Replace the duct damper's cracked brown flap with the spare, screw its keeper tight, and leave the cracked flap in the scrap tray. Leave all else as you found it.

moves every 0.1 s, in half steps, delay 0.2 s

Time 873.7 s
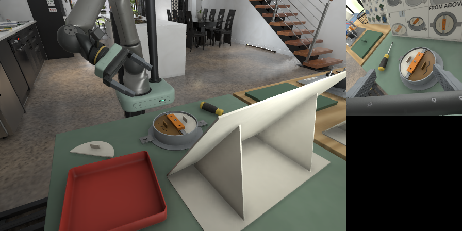C531 R475553386585551487463539416110e443480471

hold
B500496504
B500485513
B500471524
B499458535
B498449543
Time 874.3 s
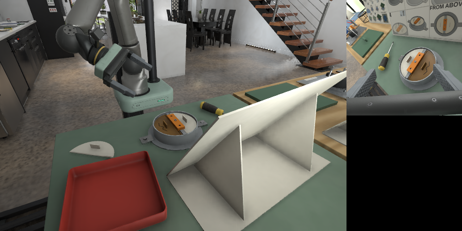C531 R474553384585551491468539414110e438480469

B496444548
B494442550
B492444549
B490451543
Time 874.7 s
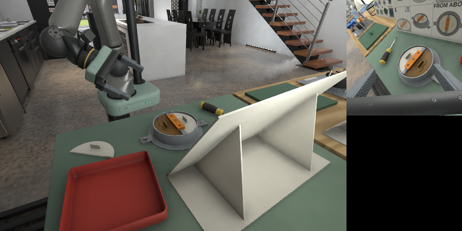C531 R469553381586551503479539410110e421480459

B491460535
B493472526
B496486514
hold
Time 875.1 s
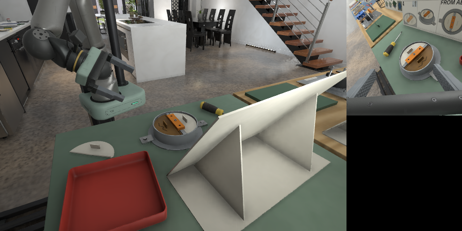C531 R464553380585551513490539409110e408480452

hold
hold
hold
hold
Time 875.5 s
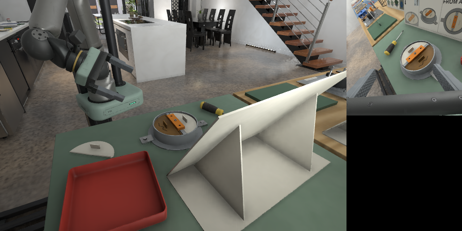C531 R465553381585551513490539409110e408480452

R498522516488484511460
R495548532475464522460
R494566544464448531460
R486576550456434537482
R479572546454426537500
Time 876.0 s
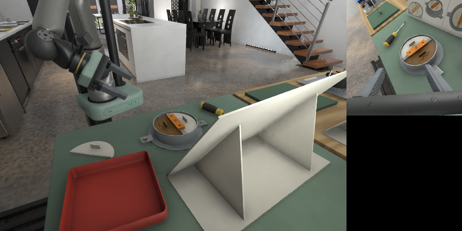C531 R464560385575562520504527404057e409480452

R472564534455424533500
R469552522456420531500
R470542512458418530500
R470534502463416529500
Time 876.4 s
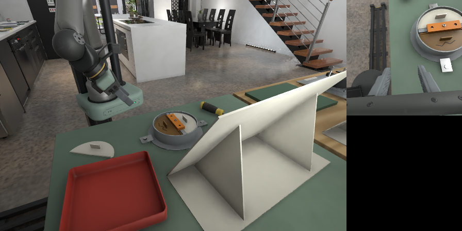C531 R459575394541587527554501416052e412479454

R475526493465414527500
R480516484468414526500
R488508478468414524500
R495502474470414525500
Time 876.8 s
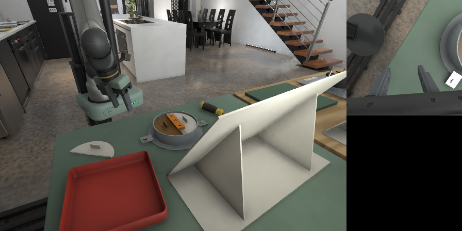C531 R453582394506599515595499468052e415479456

R502496470474412526500
R513490468476412526500
R522486467476412526500
R534482468478412527500
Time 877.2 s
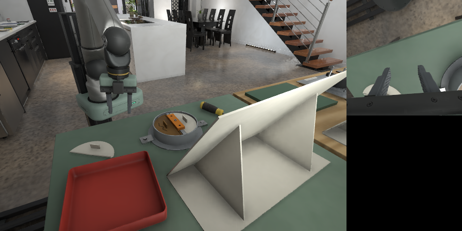C531 R453582386484598486589521541052e417479459

R542480470478412527500
R551478475479412529500
R560476480479414531500
R570476487479414531500
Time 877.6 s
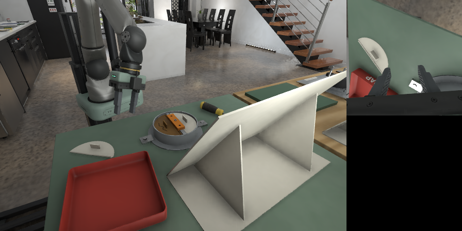C531 R460578381483590461545543579052e419478461

R574476494478414533500
R581476500476414533500
R587478510476414533500
R590478521475416537500
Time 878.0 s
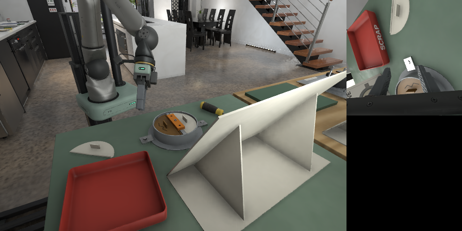C531 R476573378495579439476559577052e420478463

R593482531473416536500
R594486541473416536500
R593488552471418535500
R591494561469418537500
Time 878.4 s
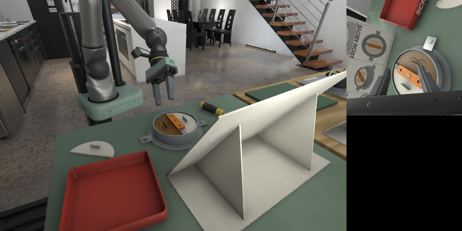C531 R497568384520568429422554530052e422478465

R586498570467418536500
R583500580465420534500
R576504584463422533500
R560504573469436529500
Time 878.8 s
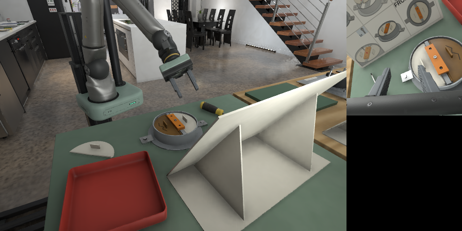C531 R517567398546560434411528463052e424478467

R544504556477454521500
R523502529489474509500
R506500508
hold
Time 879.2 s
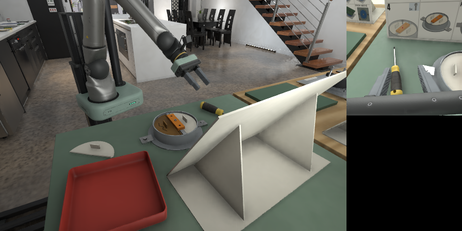C531 R529568413561557446433500425052e425479467

hold
R510520503500500500500
R520544504
R528568504e552524450
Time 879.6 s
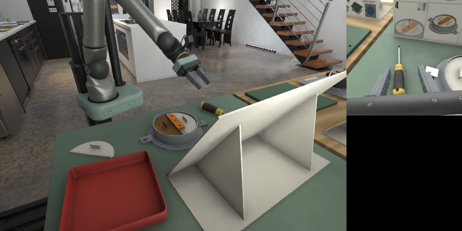C531 R529568413562557446434500424052e427479466

R530580502e561534440
R527576499
R520562497
R512548495
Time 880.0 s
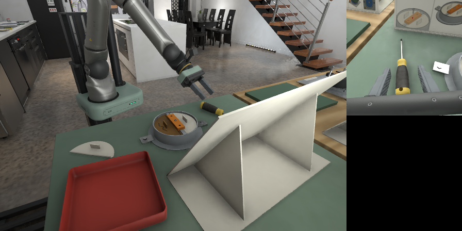C531 R536584414562558446435500424052e439486455

R507538496
R502520499
hold
hold
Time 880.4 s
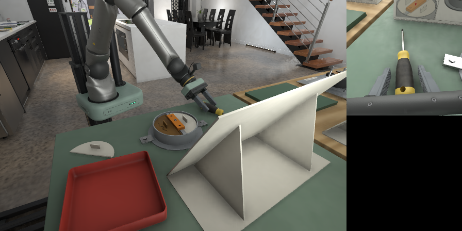C531 R538594413562557446435500424052e445490450

hold
R500500500500500500460
R500500500500500500460
R500500500500500500460
hold
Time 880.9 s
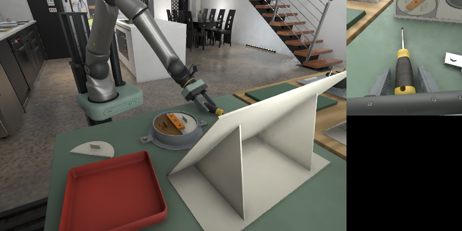C531 R538594413562557446435500424033e445490450

R500498500500502500500
R498486508500508500500
R495476517500516500500
R492480529500528500500
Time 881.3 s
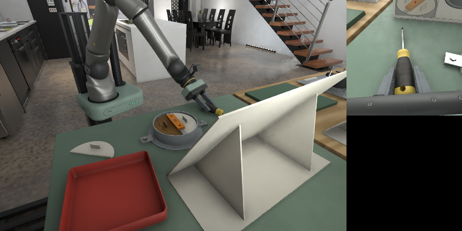C531 R538593414560557445433500426033e445490451

R491492539500538500500
R489500545500542500500
R485506544500538500500
R489514530500526500500
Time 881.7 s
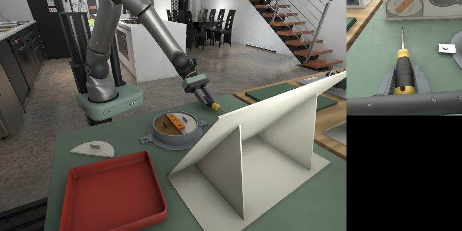C531 R536591422544558431416500446033e449490459

R496522515500514500513
R499516504500506500500
hold
hold
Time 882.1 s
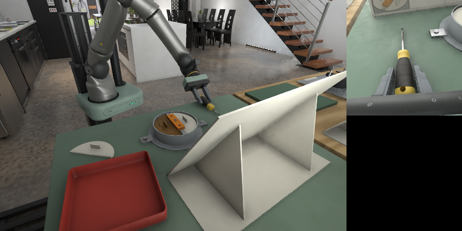C531 R534594426534558426409500458046e454493460

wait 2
R501502498488500497500
R503502497477500491500
R506500493469500485500
R503498490461502483500
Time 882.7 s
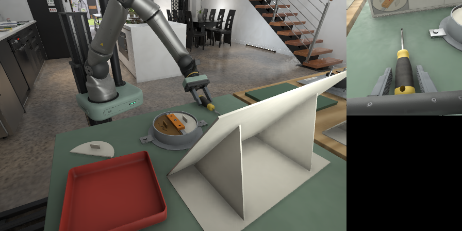C531 R534594426535553423409500458046e457494461

R504500493457500482500
R504498495458500480500
R501498496465500484500
R501498498474500488500
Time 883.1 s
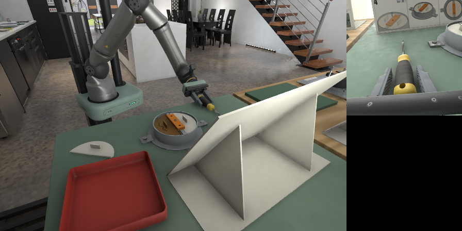C531 R535594424541519411409500458046e469504464

R501498498485500494500
hold
hold
R500502500
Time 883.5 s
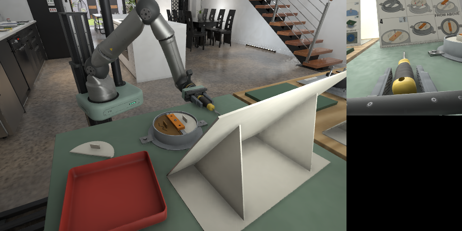C531 R535594423542505409409500458046e474508466

hold
hold
R500500500500500500460
R500500500500500500460
R500500500500500500460
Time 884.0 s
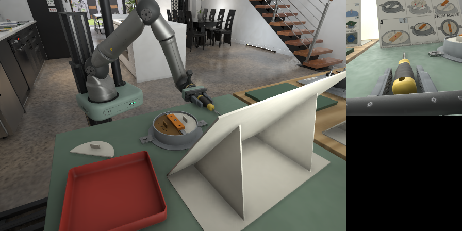C531 R535594423542505409409500458046e474509466

R500500500500500500490
R498486499506500502490
R497458497515500506490
R490430491527504501500
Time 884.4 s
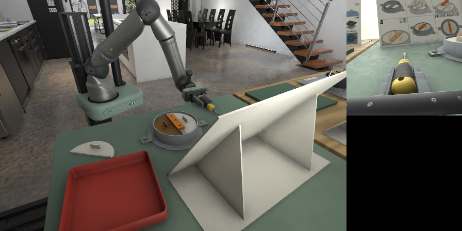C531 R535593423542508409409500458033e473507465

R485414485541508489500
R480412484550514471500
R477422485556522449500
R478436483558532435500
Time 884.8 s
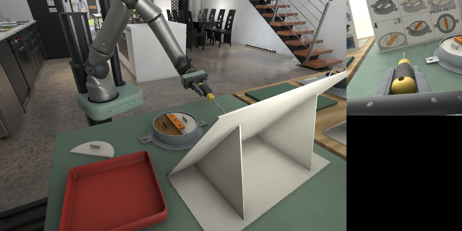C531 R531573420538533414408527470033e451489465

R478446481557538433500
R476450481554542434500
R474454480553544438500
R473458478551548440500
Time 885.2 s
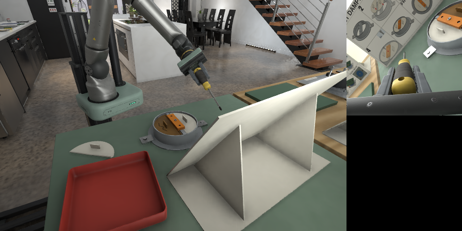C531 R527563417535549420428569511033e433481468

R474458476550552441500
R474462476549556443500
R472464475549558445500
R470466473548562449500
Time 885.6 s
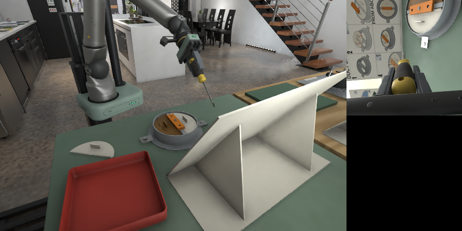C531 R521553412531564430479577561033e423478471

R471468471547566451500
R471474471544568454500
R471474471543570458500
R471476471541572460500
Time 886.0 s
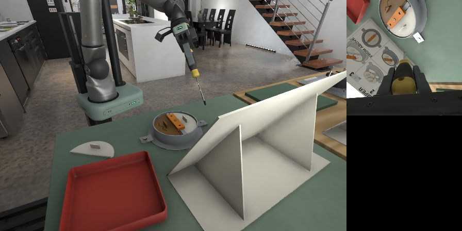C531 R514547405525577441541546578033e419477472

R473480470540574462500
R475484470539578465500
R476486468538578469500
R478488469537580473500
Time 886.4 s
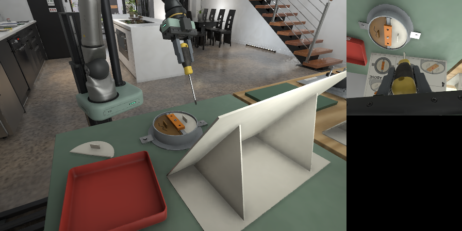C531 R508542399519587455588505547033e419477469

R478490469536584477500
R480496467533584478500
R483498466530586482500
R486500469530588488500
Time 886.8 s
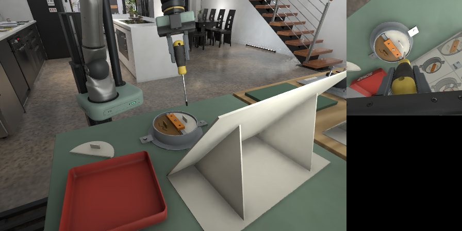C531 R504540392512595470597482483033e423479462

R490504470530588490500e528520452
R490506468527592493500
R491510466526598497500
R498518470525586501500
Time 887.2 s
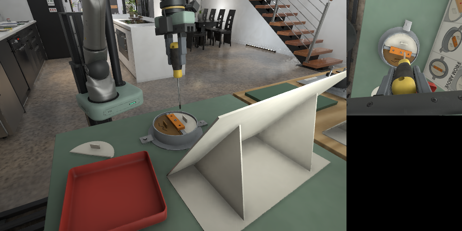C531 R500540384505599487560486421033e430483452

R498520477518560503500
R498516485510534503500
hold
R498500499500502500500
